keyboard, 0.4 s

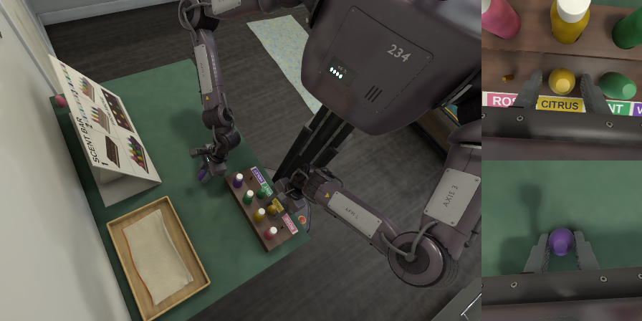R 1 891 422, -31 94 -15, -42 0 91, 31. L 247 879 301, -32 93 -19, -51 0 86, 50. Base. Camera 909, 13 87 48, 99 -15 0

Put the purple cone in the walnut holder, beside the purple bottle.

R> r4 x8 L> d1 r3 w1
